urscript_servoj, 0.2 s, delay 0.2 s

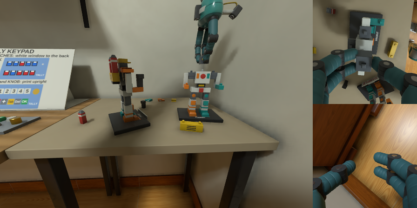R joints 41 -11 146 43 86 24 89, -127 -243 275, -62 -1 -78, 52 74 -42, 25, tips 0 -22 145, 12 21 147, -12 21 147. L joints 135 33 -84 63 -71 94 -109, 570 -19 983, 1 0 -100, -98 -20 -1, 16, tips 0 15 145, 12 -17 146, -12 -18 146. Torso joints 371. Base. Head 16 17. Camera 183 26 938, 92 27 -29, 28 -96 0
servoj([0.7175, -0.1991, 2.5515, 0.7563, 1.4998, 0.4103, 1.5456]) # right
rq_move(204) # right
set_thumb([0.000, -0.022, 0.145]) # right
set_index([0.012, 0.021, 0.147]) # right
set_middle([-0.012, 0.021, 0.147]) # right
servoj([2.3621, 0.5755, -1.4691, 1.1064, -1.2353, 1.6445, -1.8956]) # left
rq_move(223) # left
set_thumb([0.000, 0.015, 0.145]) # left
set_index([0.012, -0.017, 0.146]) # left
set_middle([-0.012, -0.018, 0.146]) # left
set_torso([0.371])
set_base([0.000, 0.000, 0.0000])
set_head([0.2834, 0.2989])

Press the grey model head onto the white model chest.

rq_move(203) # right
set_thumb([0.000, -0.021, 0.146]) # right
servoj([2.3484, 0.5782, -1.4712, 1.1229, -1.2492, 1.6295, -1.9245]) # left
rq_move(252) # left
set_thumb([0.000, -0.006, 0.134]) # left
set_index([0.012, 0.001, 0.139]) # left
set_middle([-0.012, 0.000, 0.139]) # left
set_base([0.000, 0.000, -0.0001])
set_head([0.2820, 0.2999])
